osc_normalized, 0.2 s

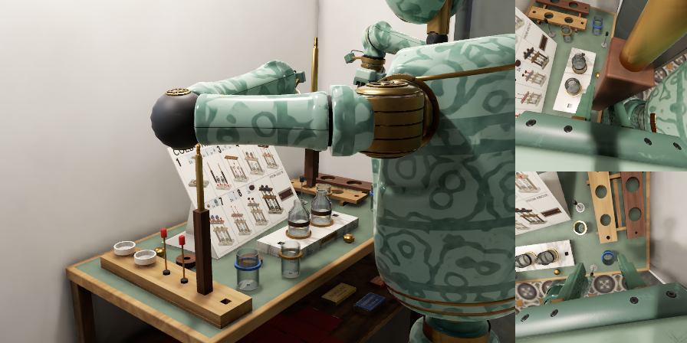R 423 -465 310, 17 0 -98, 0 -100 0, 54. L 354 -41 294, -7 -67 -74, -99 11 0, 23. Base. Camera -215 984 564, 55 -79 -27, -82 -57 -2

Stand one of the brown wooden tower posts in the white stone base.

[0.000, 0.000, 0.000, 0.000, 0.000, 0.000, 0.01, 0.062, -0.283, -0.012, 0.012, 0.001, 0.003, 1.00, 0.000, 0.000, 0.000]
